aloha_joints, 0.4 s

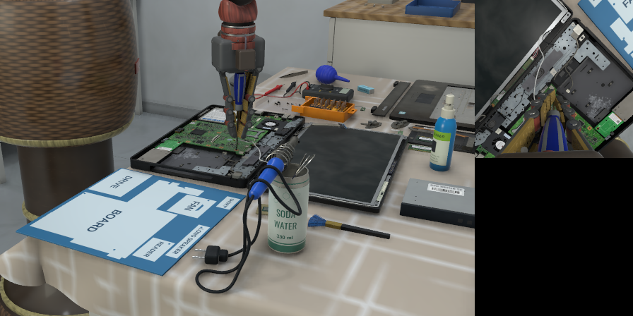R joints 40 30 41 86 0 23 29, 443 -348 63, 0 0 -100, -94 -35 0, 10. Torso joints 265. Base. Camera 416 -1443 457, 2 92 -39, 100 -2 1
[0.702, 0.517, 0.715, 1.504, -0.003, 0.403, 0.511, 0.08, 0.265, 0.000, 0.000, 0.000]

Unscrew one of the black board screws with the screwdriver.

[0.697, 0.522, 0.714, 1.501, 0.000, 0.402, -0.436, 0.01, 0.265, 0.000, 0.000, 0.000]
